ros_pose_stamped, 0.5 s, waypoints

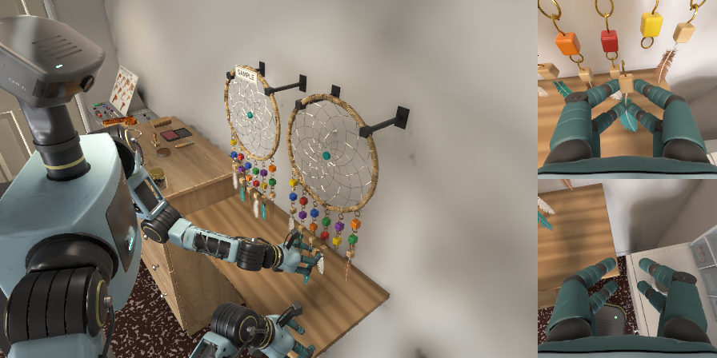R 436 -176 162, 63 12 -77, 19 -98 0, 29, tips 19 -22 131, 19 23 131, -19 22 131, -19 -22 131. L 563 78 146, 86 20 -47, 23 -97 1, 13, tips 19 14 130, 19 -15 130, -19 -9 128, -19 7 128. Base. Camera 269 -566 874, 21 82 -54, 97 -25 -1
right_pose: {position: {x: 0.4359, y: -0.1755, z: 0.1625}, orientation: {x: -0.936, y: -0.090, z: -0.340, w: 0.032}}
right_gripper: {position: 0.0288}
right_thumb: {thumb_x: 0.0190, thumb_y: -0.0222, thumb_z: 0.1315}
right_index: {index_x: 0.0186, index_y: 0.0227, index_z: 0.1306}
right_middle: {middle_x: -0.0186, middle_y: 0.0221, middle_z: 0.1311}
right_ring: {ring_x: -0.0186, ring_y: -0.0223, ring_z: 0.1311}
left_pose: {position: {x: 0.5629, y: 0.0777, z: 0.1460}, orientation: {x: -0.853, y: -0.100, z: -0.510, w: 0.055}}
left_gripper: {position: 0.0128}
left_thumb: {thumb_x: 0.0188, thumb_y: 0.0141, thumb_z: 0.1301}
left_index: {index_x: 0.0186, index_y: -0.0150, index_z: 0.1301}
left_middle: {middle_x: -0.0186, middle_y: -0.0091, middle_z: 0.1284}
left_ring: {ring_x: -0.0186, ring_y: 0.0067, ring_z: 0.1282}
base: {forward: 0.0000, left: 0.0000, turn_left: 0.000}

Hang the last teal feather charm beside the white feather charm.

right_pose: {position: {x: 0.4358, y: -0.1749, z: 0.1625}, orientation: {x: -0.934, y: -0.089, z: -0.345, w: 0.036}}
right_gripper: {position: 0.0292}
right_index: {index_x: 0.0186, index_y: 0.0228, index_z: 0.1305}
right_middle: {middle_x: -0.0186, middle_y: 0.0224, middle_z: 0.1312}
right_ring: {ring_x: -0.0186, ring_y: -0.0220, ring_z: 0.1313}
left_pose: {position: {x: 0.5858, y: 0.0542, z: 0.1496}, orientation: {x: -0.838, y: -0.090, z: -0.536, w: 0.056}}
left_gripper: {position: 0.0000}
left_thumb: {thumb_x: 0.0188, thumb_y: 0.0028, thumb_z: 0.1250}
left_index: {index_x: 0.0186, index_y: 0.0031, index_z: 0.1211}
left_middle: {middle_x: -0.0186, middle_y: -0.0074, middle_z: 0.1280}
left_ring: {ring_x: -0.0186, ring_y: 0.0048, ring_z: 0.1273}
base: {forward: 0.0000, left: 0.0001, turn_left: 0.000}
